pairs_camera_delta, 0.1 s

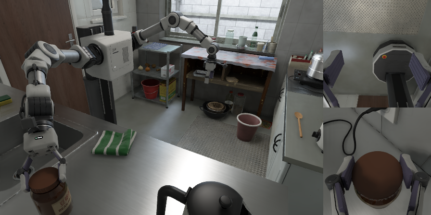R -286 182 494, 34 81 -47, -92 19 -34, 67. L 325 -186 1396, -1 86 50, -48 44 -76, 96. Camera 582, 1 -87 -50

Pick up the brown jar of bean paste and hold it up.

R: position x=+45 y=-24 z=+24 rotation rx=+0.2 ry=-8.7 rz=-5.0 grip=-10 | L: position x=-3 y=+1 z=-4 rotation rx=-0.7 ry=-2.3 rz=+1.0
